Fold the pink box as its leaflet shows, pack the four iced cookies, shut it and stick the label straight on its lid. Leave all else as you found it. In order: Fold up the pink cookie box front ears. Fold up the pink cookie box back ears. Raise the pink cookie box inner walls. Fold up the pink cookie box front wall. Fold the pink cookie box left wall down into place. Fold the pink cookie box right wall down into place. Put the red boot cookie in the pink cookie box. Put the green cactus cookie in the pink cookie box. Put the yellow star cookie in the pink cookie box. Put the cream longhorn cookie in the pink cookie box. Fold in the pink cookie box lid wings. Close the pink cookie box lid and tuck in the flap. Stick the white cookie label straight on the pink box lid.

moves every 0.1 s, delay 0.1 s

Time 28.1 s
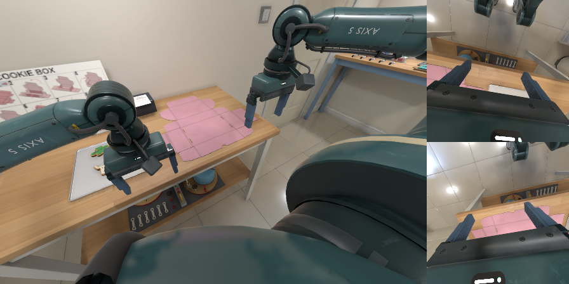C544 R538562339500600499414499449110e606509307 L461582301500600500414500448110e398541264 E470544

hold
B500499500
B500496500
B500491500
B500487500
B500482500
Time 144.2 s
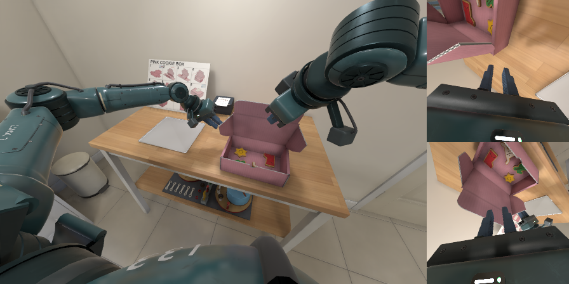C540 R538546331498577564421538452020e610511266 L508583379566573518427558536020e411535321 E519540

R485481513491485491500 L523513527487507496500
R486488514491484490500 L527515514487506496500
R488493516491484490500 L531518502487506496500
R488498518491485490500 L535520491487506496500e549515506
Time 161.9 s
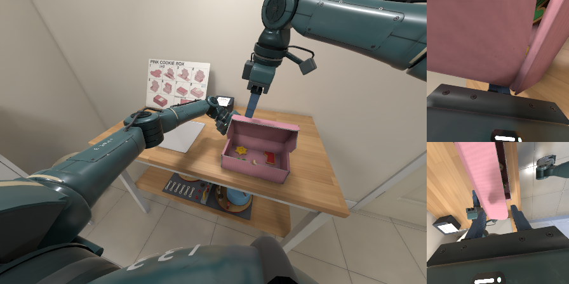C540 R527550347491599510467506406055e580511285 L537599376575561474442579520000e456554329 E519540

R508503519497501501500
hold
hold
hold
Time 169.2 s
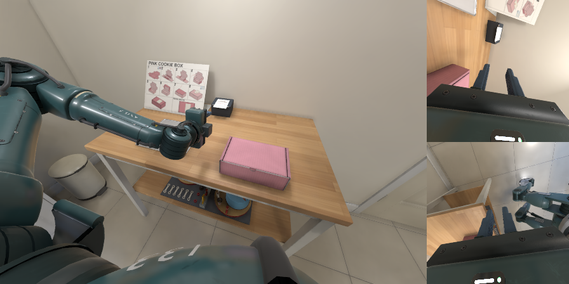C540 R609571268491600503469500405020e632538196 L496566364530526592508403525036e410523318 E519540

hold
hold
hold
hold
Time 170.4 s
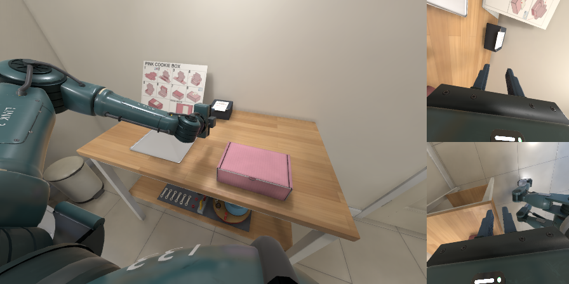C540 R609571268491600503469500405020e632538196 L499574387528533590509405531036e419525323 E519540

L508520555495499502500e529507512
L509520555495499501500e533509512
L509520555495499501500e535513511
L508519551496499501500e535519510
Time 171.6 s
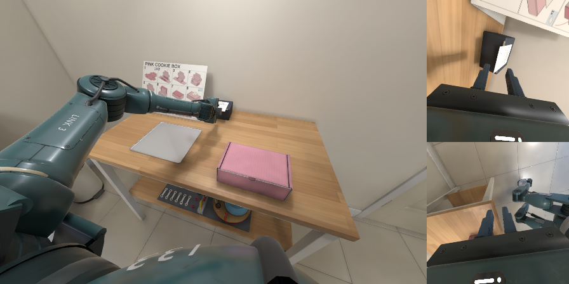C540 R609571268491600503469500405020e632538196 L504586421524542587511409541036e438533329 E519540

L508514533
L506511526
L504506514
hold
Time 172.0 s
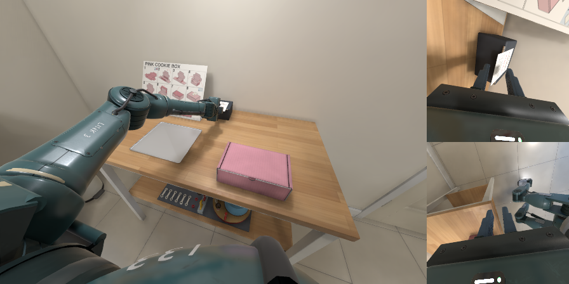C540 R609571268491600503469500405020e632538196 L507591433524542587512409541036e449539330 E519540

hold
L500499500
R498501503 L500499500500499500464
R489502519501500502500
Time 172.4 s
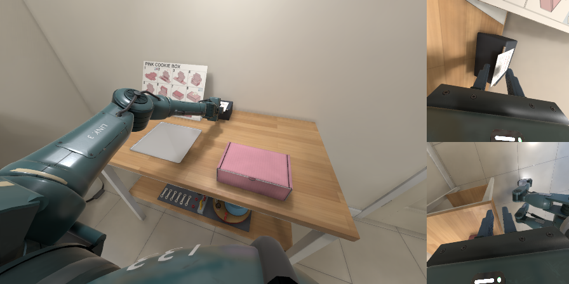C540 R609571269491600503469500405020e632538197 L507591434524542587511409541031e451540330 E519540

R478504536501500504500
R472506546502500505500
R471506547502501506500
R472506546502501506500
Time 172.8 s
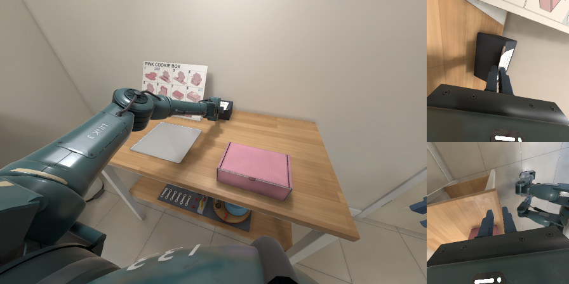C540 R600573283486599505469500405020e635534208 L507590434523542588511409540003e451540330 E519540

R472506547502501506500 L499506498499500500500
R471506547503500505500e495492545 L499498495
R472505546503500505500e493492542 L498488491
R472504545503500505500 L497477485501501499500
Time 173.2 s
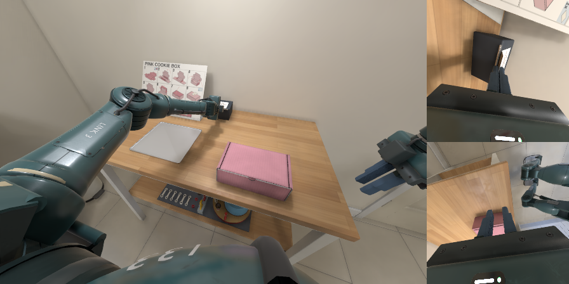C540 R588575301478597507468500405020e634531227 L507589433524541588511409540000e450539330 E519540

R471505546502501506500 L495470482505501498500
R472506547502501506500 L495470475508500498500e467485496
R473506547503501505500 L496467468511500497500e465487494
R472505546503500505500 L501472460511501497500e470491494
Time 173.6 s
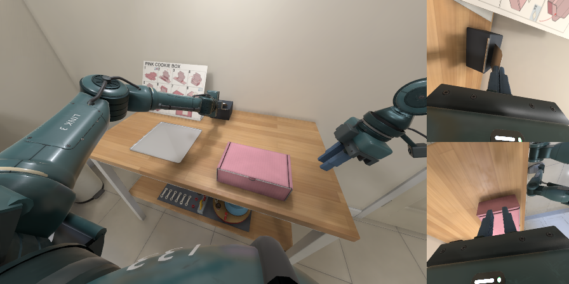C540 R576578320470595509467499405020e629530246 L505577424525534591509406532000e439533329 E519540

R474505543503500505500 L507483456508501497500
R483504528 L513494452505501498500
R495501511 L517499450503501499500
L518501449502501499500e503501501
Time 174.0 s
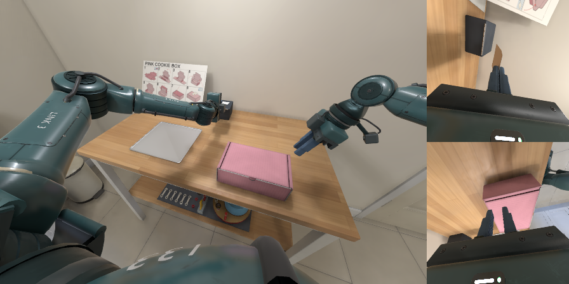C540 R566580334465593512468500405020e621532260 L509570405527523593506403522000e430530327 E519540

L517502450502501499500e505499501
L517503451503501500500e509500502
L517503451503501500500e512502503
R500499500 L517501452502500499500
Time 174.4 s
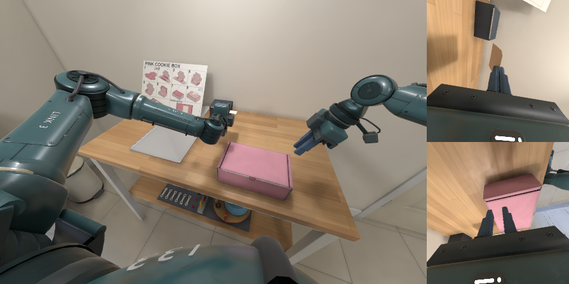C540 R567579335465593512467500406020e621532261 L517570382529519594506402518000e432530328 E519540

L517502451502500499500
L517502451502501499500
L517502451503501499500e529505504
L517501452
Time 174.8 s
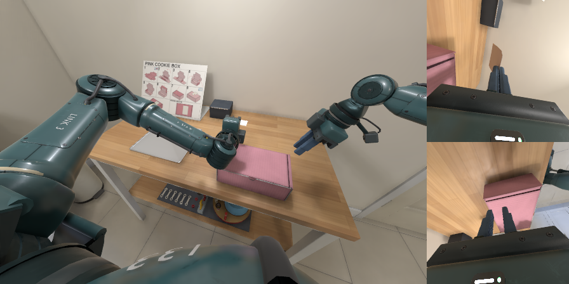C540 R567579335465593512467500406020e621532261 L524571362530515594504401515000e442533330 E519540

L517502452502501500500
L516502452502501500500
L516502453503501499500
L513501461
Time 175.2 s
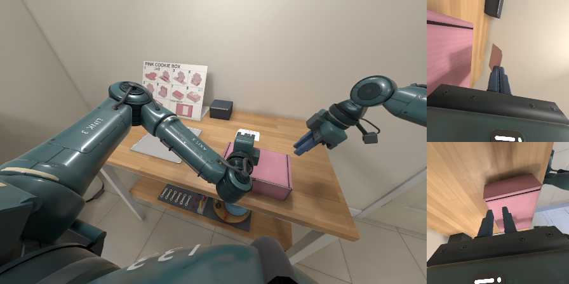C540 R567580335465593512467500406020e621532261 L530572344531513594504401512000e452536330 E519540

L510500470e529506496
L508501476501500500500e532489493
L511502474501502500500e549455483
L510506479502501500500e558442473
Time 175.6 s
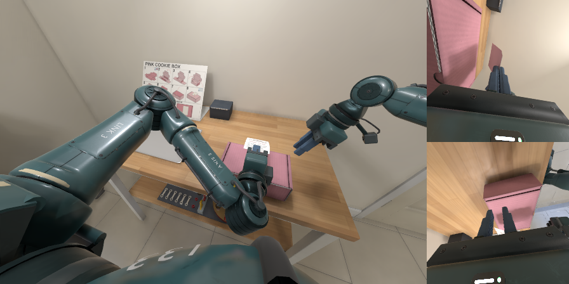C540 R567580335465593512467500406020e621532260 L535573331532511594503401510000e466538328 E519540

L509515487e545472477
L507520494e524504489
L504514498e509509497
L502504499500500500500
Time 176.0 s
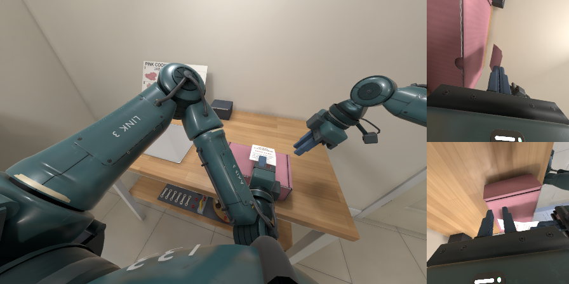C540 R567580335465593512467500406020e621532260 L538578326532509594503400508000e484526320 E519540

hold
L500500500
R493500503500500499500 L500502501
R479500508499500496500 L501508500
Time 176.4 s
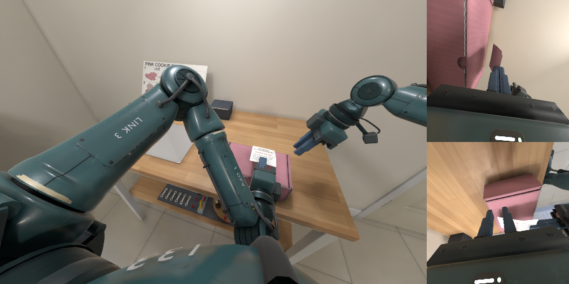C540 R567580335465593512467500406020e621532261 L538579326532509594503400508000e485526320 E519540

R467502512498500494500e478490526 L502514499499500500500
R463507512497501493500 L500516499497500501500
R465512511497501493500 L499514498495500502500
R466518510497500492500 L499512498493500502500
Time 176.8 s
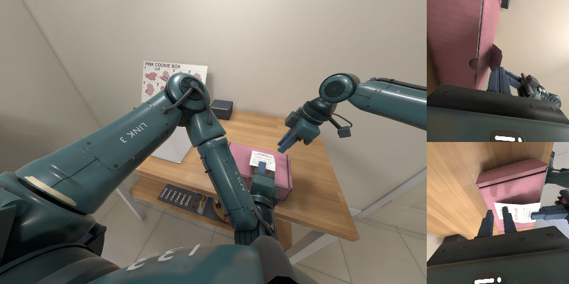C540 R552582339474596509467500406020e610529273 L539585326532512594504401512000e486531320 E519540

R472520508498500494500 L499509498494500502500
R483519505499500496500 L500505499496500501500
R495516502 L500502499
R499515500e499503501
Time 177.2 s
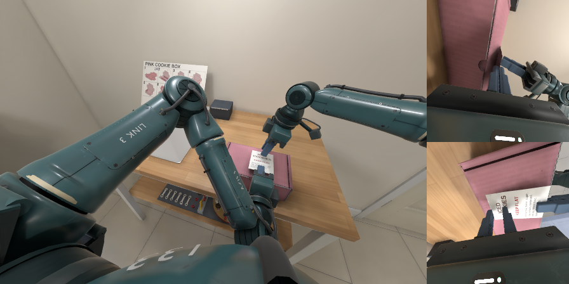C540 R544589342480598507467500406020e603530279 L539587325532519593506402518000e485531321 E519540

R500513500
hold
hold
R500504500 L500500500500501500513
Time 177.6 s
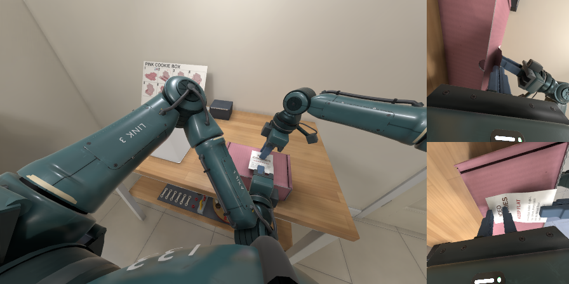C540 R544592342480598507467500406021e603531279 L538587325532519593506402518000e485532321 E519540

hold
L500500500500500500500
hold
L499500499
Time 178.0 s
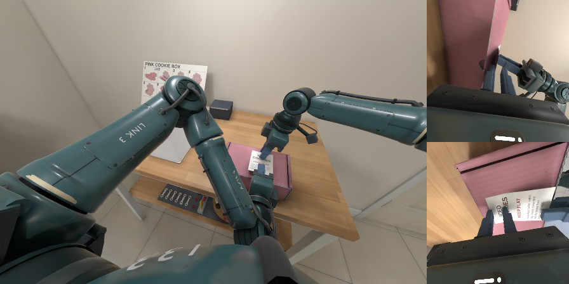C540 R544592342480598507467500406021e603531279 L539587325532519593506402518013e484531321 E519540

L497499491e505500497
L493498481e514494491
R500503500 L491496473498500501500e525479481
R499501498 L489494472497500502500e528471475
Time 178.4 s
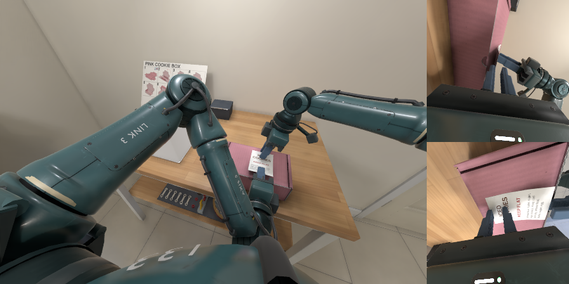C540 R544592342480598507467500406020e603531279 L536586318533520592506402519013e490527318 E519540

R495492487 L492496481e519479482
R490483473 L496498492e508490492
R488487468 L500500499499499500500
R489501470
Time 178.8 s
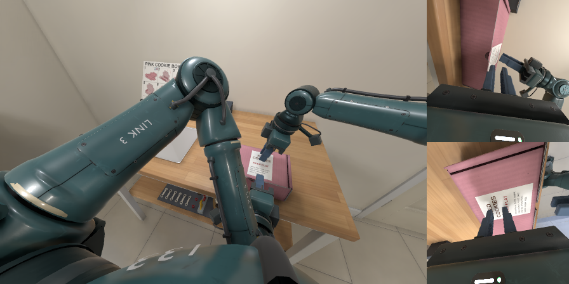C540 R541588334480598507467500406020e605529277 L534585313532522592508402520013e495522313 E519540

R493514480
R497519491
R499515498
R500506500
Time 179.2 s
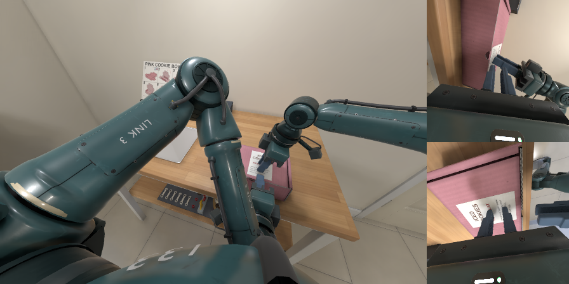C540 R539593328480598508467501406020e608530275 L534585313532522592508403521013e495522313 E519540

hold
hold
R508485499500500500520 L489488510495500502527
R518465498501500499500e511482486 L479476521490500504500e454460516
R530455499504500499500e518478477 L472475529488500504500e438452516
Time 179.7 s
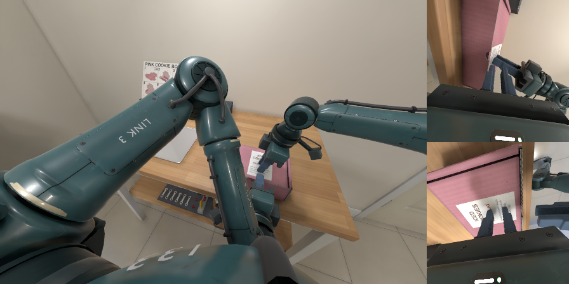C540 R540592327481598508467501406020e608529274 L533584314531525592509403523019e492520314 E519540

R539462496506499499500e523485471 L471483531488500504500e433461512
R547473492505500500500e528495465 L471490535488500504500
R549481488503500501500e528499462 L471494538488500504500
R550486484502500502500e527503459 L470496538488500504500
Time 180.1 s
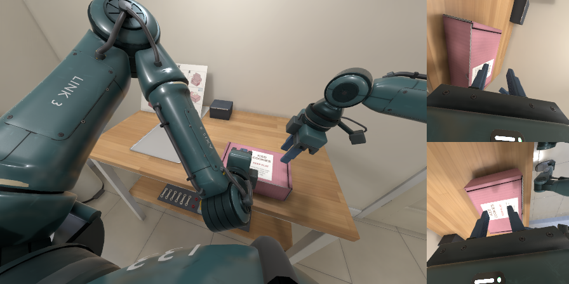C540 R555576326482597515467508406040e618523263 L521576327530542586514409540040e464503320 E519540

R547488483501499503500e523506461 L470496537488500505500
R530493488e514504474 L471496537488500505500e427508495
R511498496 L471496537488500504500e431520495
L469497539487500504500e438525493
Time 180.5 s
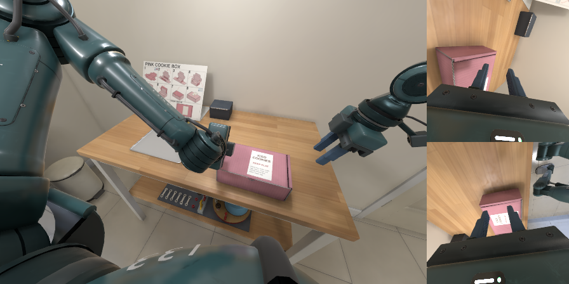C540 R573571320478596517467509406040e627525248 L509574343526558577520419555040e434501319 E519540

L472496535489500504500e455516490
L483497522493500503500
L493499508
hold
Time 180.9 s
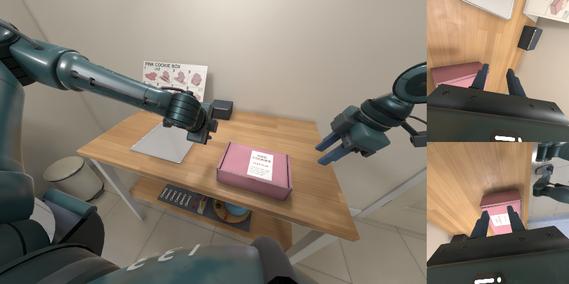C540 R574571320478596516467508406040e627524248 L498573356523571567523429567040e415508315 E519540

L500500500
hold
hold
hold
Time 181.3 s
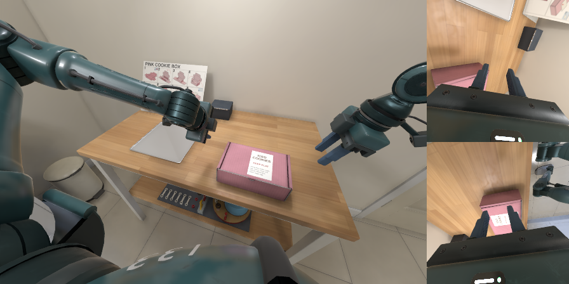C540 R574571320478596516467508406040e627524248 L498573356523571567523429567040e415508315 E519540

hold
hold
hold
hold
